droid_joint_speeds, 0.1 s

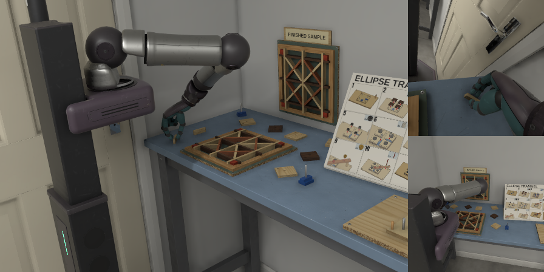R joints 30 97 63 96 -56 56 -90, 362 201 905, -5 4 -100, -74 67 6, 11, tips 15 33 124, 24 59 126, 6 60 125, -10 41 66, -21 39 59. Torso joints 885. Base. Camera -475 -1225 1508, 53 78 -35, 81 -59 -8

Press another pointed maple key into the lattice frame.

[0.00, 0.00, -0.01, 0.00, 0.00, -0.01, -0.01, 0.97, 0.001, 0.017, 0.000, 0.000, -0.023, 0.000, 0.000, -0.019, 0.000, 0.000, 0.000, 0.000, 0.000, 0.000, 0.000, 0.000, 0.000, 0.000, 0.00]
